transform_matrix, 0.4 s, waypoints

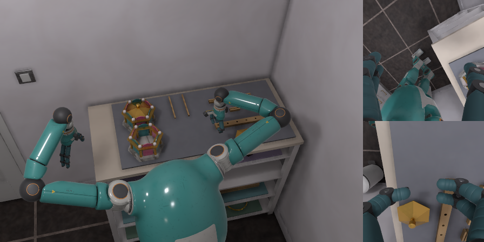R 348 -382 117, 0 1 -100, 99 -10 0, 37, tips 0 -27 129, 12 26 130, -12 26 131. L 354 340 287, 0 0 -100, 73 -69 -1, 126, tips 0 75 145, 12 -74 147, -12 -74 147. Base. Camera -755 343 1682, 59 -28 -76, -41 -91 1
right matrix: 0.103 0.995 -0.002 0.348 0.995 -0.103 0.015 -0.382 0.014 -0.003 -1.000 0.117; gripper: 0.037; thumb: 0.000 -0.027 0.129; index: 0.012 0.026 0.130; middle: -0.012 0.026 0.131
left matrix: 0.688 0.726 -0.003 0.354 0.726 -0.688 0.005 0.340 0.001 -0.005 -1.000 0.287; gripper: 0.126; thumb: 0.000 0.075 0.145; index: 0.012 -0.074 0.147; middle: -0.012 -0.074 0.147
base: 0.000 0.000 0.000

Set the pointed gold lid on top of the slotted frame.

right matrix: 0.520 0.854 -0.001 0.301 0.854 -0.520 0.005 -0.501 0.004 -0.004 -1.000 0.090; thumb: 0.000 -0.027 0.130
left matrix: 0.688 0.726 -0.003 0.355 0.726 -0.688 0.006 0.340 0.002 -0.006 -1.000 0.287
